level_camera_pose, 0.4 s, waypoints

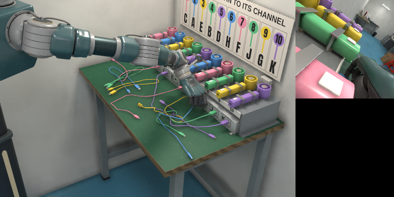R 219 867 1252, 15 99 -4, 52 -12 -85, 2, tips 18 35 105, 18 60 108, 6 46 63, -10 43 56, -22 42 51. Base. Camera 892, 0 55 83, 100 0 0
R555717563515599496552488415002t500500500i500500500m500500500r500500500l500500500 B500500500

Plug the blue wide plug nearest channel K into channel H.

R556716564525597502552489416000t504519489i505481487m500500499r499500499l500500499
